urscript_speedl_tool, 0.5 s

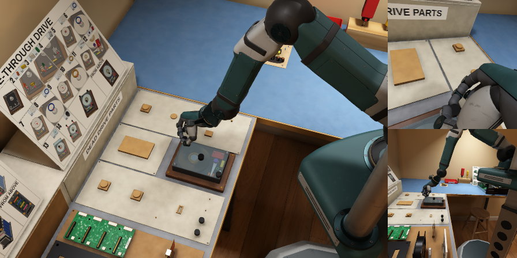R -34 1104 819, -29 90 -32, -40 19 90, 0, tips 25 35 106, 20 54 106, 7 45 63. Base. Camera 1145, 0 79 62, 100 0 0

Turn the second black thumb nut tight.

speedl(in_tool([0.000, 0.000, 0.000, 0.00, 0.00, 0.00]), a=5)
rq_move(210)
set_thumb([-0.010, -0.034, 0.006])
set_index([-0.004, 0.038, 0.005])
set_middle([0.000, -0.002, 0.012])
set_base([0.000, 0.000, -0.005])
